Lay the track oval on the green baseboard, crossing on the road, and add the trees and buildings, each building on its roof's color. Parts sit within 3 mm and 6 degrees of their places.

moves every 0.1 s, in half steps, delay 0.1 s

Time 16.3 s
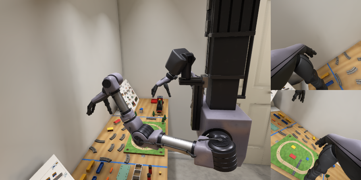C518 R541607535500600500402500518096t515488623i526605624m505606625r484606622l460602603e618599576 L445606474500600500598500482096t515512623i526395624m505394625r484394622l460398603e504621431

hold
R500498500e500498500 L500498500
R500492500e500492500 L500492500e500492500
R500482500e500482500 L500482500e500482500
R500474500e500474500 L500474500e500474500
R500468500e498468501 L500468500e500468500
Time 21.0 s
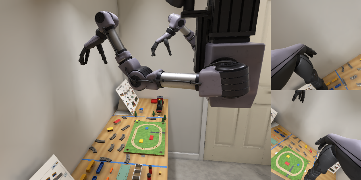C518 R541534535500600500402500518091t515488623i526605624m505582622r486588622l462594607e618527576 L445533474500600500598500482096t515512623i526395624m505394625r484394622l460398603e504548431

Rm500484470r501480455l507464454
Rm500496488l501491467
Ri500501500m500499494r500500493l499502486
Rm500500496r500500498l500501494
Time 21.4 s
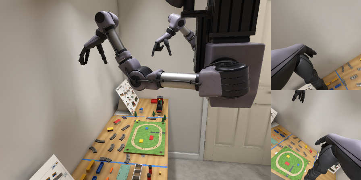C518 R541534535500600500402499518071t515488623i526604625m505544579r489540568l473537566e617527577 L445533474500600500598500482096t515512623i526395624m505394625r484394622l460398603e504548431

hold
R499502496496500499500
R497504487490500498500
R495506478482502498500
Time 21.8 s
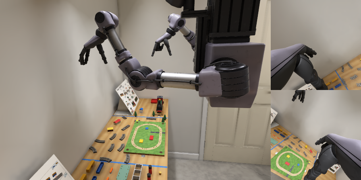C518 R541534535500600499402500518072t515488623i526605625m505544575r489540566l473538560e617527577 L445533474500600500598500482096t515512623i526395624m505394625r484394622l460398603e504548431

R495506470474504496500
R493506461468504495500
R492506455461504491500
R492506447454506487500
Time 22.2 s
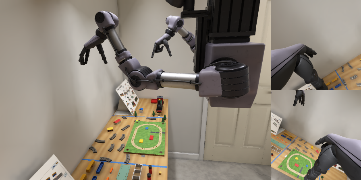C518 R540536528503598482402506520072t515488623i526605625m505544575r489540566l473537560e615528577 L445533474500600500598500482096t515512623i526395624m505394625r484394622l460398603e504548431

R495502443448510484500
R496496439441512478500
R494488437433514472500
R494480439428518465500
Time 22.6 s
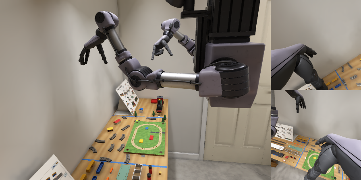C518 R539535514511583445405526520072t515488623i526605625m505544575r489540566l473537560e610533579 L445533474500600500598500482096t515512623i526395624m505394625r484394622l460398603e504548431

R493472443424520456500
R489464452422520447500
R482456463416522437500
R474452480414524427500
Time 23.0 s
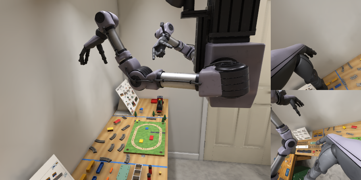C518 R538528500520535409422562507072t515488623i526605625m505544575r489540566l473537560e604541580 L445533474500600500598500482096t515512623i526395624m505394625r484394622l460398603e504548431

R466450494413522416500
R454454514411520405500
R441464533411516399500
R432478552410510393500
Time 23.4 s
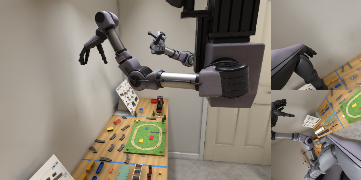C518 R530514499502463407470588464072t515488623i526605625m505544575r489540566l473537560e599555579 L445533474500600500598500482096t515512623i526395624m505394625r484394622l460398603e504548431

R423498568406502384500
R416524579405496379500
R412552588401488376500
R415582593397482378500
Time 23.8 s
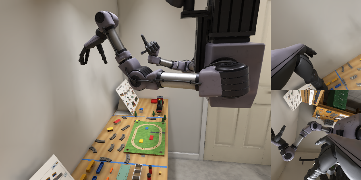C518 R512512514450431448531542415072t515488623i526605625m505544575r489540566l473537560e600569576 L445533474500600500598500482096t515512623i526395624m505394625r484394622l460398603e504548431

R423610591394476381500
R434638589387470384500
R449658578382468390500
R463682571373468392500
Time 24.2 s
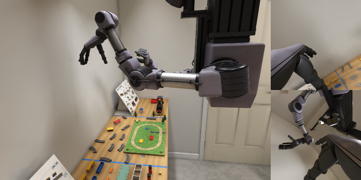C518 R493536535407470476538438431072t515488623i526605625m505544575r489540566l473537560e606585568 L445533474500600500598500482096t515512623i526395624m505394625r484394622l460398603e504548431

R482700559370472398500
R501726549363478400500
R520752536365486399500
R534758520390496400500e556516464
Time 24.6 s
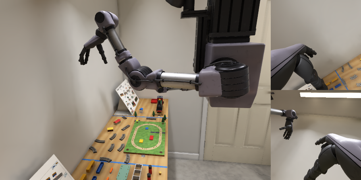C518 R489581548410515459474406524072t515488623i526605625m505544575r489540566l473537560e618595558 L445533474500600500598500482096t515512623i526395624m505394625r484394622l460398603e504548431

R539730507437498407500e534496487
R534678502493490422500e508484510
R531640509531476435500
R528594521553466451500
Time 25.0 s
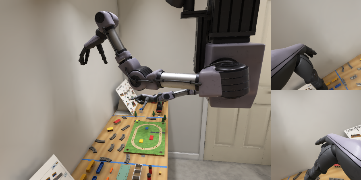C518 R498631549431545443428463559072t515488623i526605625m505544575r489540566l473537560e626597554 L445533474500600500598500482096t515512623i526395624m505394625r484394622l460398603e504548431

R528564529560460463500
R526542531556458472500
R523528534553458477500
R524520536550458481500
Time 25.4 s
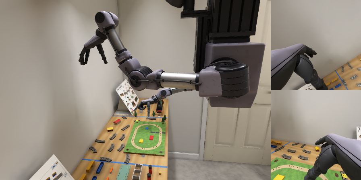C518 R505648555464581454407471522072t515488623i526605625m505544575r489540566l473537560e622590561 L445533474500600500598500482096t515512623i526395624m505394625r484394622l460398603e504548431

R524512536541460483500
R524506536536460486500
R523500534533464489500
R522498530527468490500
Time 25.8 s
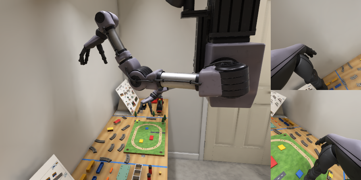C518 R511652563486596477403482484072t515488623i526605625m505544575r489540566l473537560e617585566 L445533474500600500598500482096t515512623i526395624m505394625r484394622l460398603e504548431

R520496529523470489500
R517496524518474492500
R515496522516478493500
R512496517512482494500
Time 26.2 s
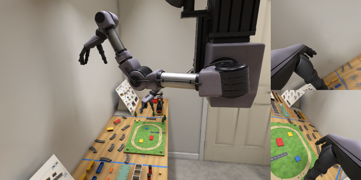C518 R516651570496600492408494461072t515488623i526605625m505544575r489540566l473537560e615580569 L445533474500600500598500482096t515512623i526395624m505394625r484394622l460398603e504548431

R507494512509486496500
R504496507507492497500
R501498504502496499500
R502500500
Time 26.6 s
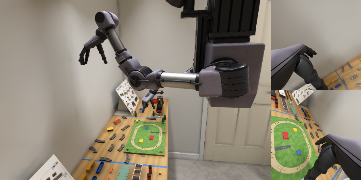C518 R518650574500600500413500451072t515488623i526605625m505544575r489540566l473537560e614578570 L445533474500600500598500482096t515512623i526395624m505394625r484394622l460398603e504548431

hold
hold
hold
R480510499500514500500t500503501i500497501
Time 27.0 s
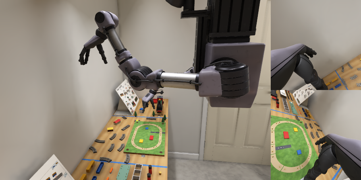C518 R518650574500600500413500451072t515488623i526605625m505544575r489540566l473537560e614578570 L445533474500600500598500482096t515512623i526395624m505394625r484394622l460398603e504548431

R458522496500530500500t500506501i499494501
R438534492500544502500t500509501i499491501
R425538495502554500500t500510500i499491500
R417542493502560500500t500510500i499491499
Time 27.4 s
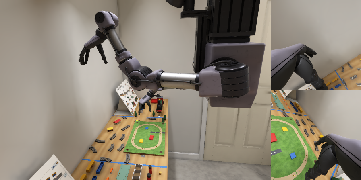C518 R509656573500600499404500473059t515496624i525596626m505544575r489540566l473537560e610593562 L445533474500600500598500482096t515512623i526395624m505394625r484394622l460398603e504548431

R416542491501560502500t500510495i499490494
R420542492502560500500t500510490i499490490
R418544491502560500500t500510486i499491487
R418544491504558501500t500510489i499491490
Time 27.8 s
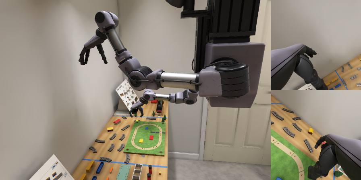C518 R491665572500600499402500517038t515510617i524582618m505544575r489540566l473537560e593614540 L445533474500600500598500482096t515512623i526395624m505394625r484394622l460398603e504548431

R420546492504558501500t500510494i499491495
R428542492504552501500t500501500i500499500m500500499r500500499
R442538493504542501500t500506498i499494498m500500497r500500498l500500498
R458532494502530500500t500502499i500499499m500499500r500500499l500500499
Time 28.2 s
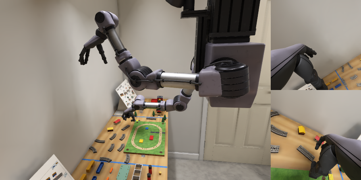C518 R475674570499600500416499554026t515518610i523574611m505544574r489540566l473537560e571619523 L445533474500600500598500482096t515512623i526395624m505394625r484394622l460398603e504548431

R474522496502518500500t500504498i500496498m500499500
R488512499502510500500t500499500i500499500m500500501r500500501l500500501
Rt500499500
Rt500502500i500497500m500500499r500500499l500500499
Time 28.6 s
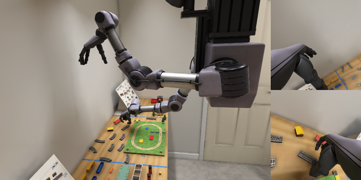C518 R470678570499600501423499564020t515522608i523570609m505543574r489540566l473537559e562617518 L445533474500600500598500482096t515512623i526395624m505394625r484394622l460398603e504548431

Rt500500501i500500501m500500501r500500501l500500501
R500504500t500501500i500501500m500500501r500500501l500500501
R500522502i500502500r500500501l500500501
R498540501
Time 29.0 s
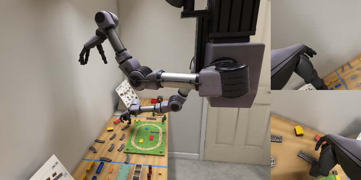C518 R470679570499600501423499564019t516522608i523570610m505543574r489540566l473537560e562617518 L445533474500600500598500482096t515512623i526395624m505394625r484394622l460398603e504548431

R498548501
R498548501
R500536502t500499500
R500518500
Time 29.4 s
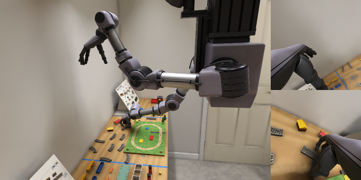C518 R470689570499600501423499564019t516523608i523571609m505543574r489540566l473537560e557614518 L445533474500600500598500482096t515512623i526395624m505394625r484394622l460398603e504548431

R500508498
Rt500500501
Ri500501501
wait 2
R502504499t500500502i500501502
Ri500502502
R502504499
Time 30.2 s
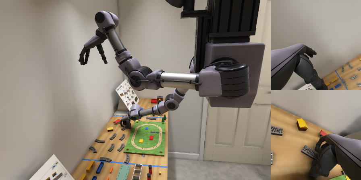C518 R469689571499600501423498564019t515522608i523570609m505543574r489540566l473537560e556614518 L445533474500600500598500482096t515512623i526395624m505394625r484394622l460398603e504548431

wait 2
Rt500503500i500497500
Rt500507500i499493500
Rt500510500i499490500
Rt500509500i499495500
Rt500499500i500500499
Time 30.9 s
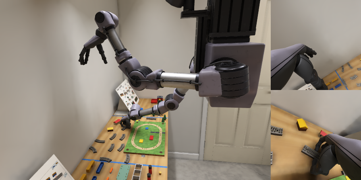C518 R469689571499600501423498564011t515528608i522564610m505543574r489540566l473537560e556614518 L445533474500600500598500482096t515512623i526395624m505394625r484394622l460398603e504548431

Rt501497499i500498498m500500498r500500498l500500499
Rt501498499i500496498m500500497r500500497l500500497
Rt501501500i500494499m500500497r500500497
Rm500500497r500500497l500500497
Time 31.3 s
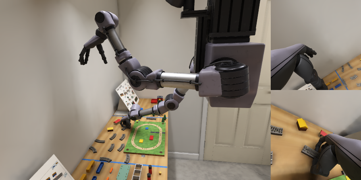C518 R469690571499600501423498564011t516527607i522563609m505543573r489540564l473537559e556614518 L445533474500600500598500482096t515512623i526395624m505394625r484394622l460398603e504548431

Rt500503500m500500497r500500497
Rm500500497r500500497l500500498
Rm500500497r500500497l500500498
hold
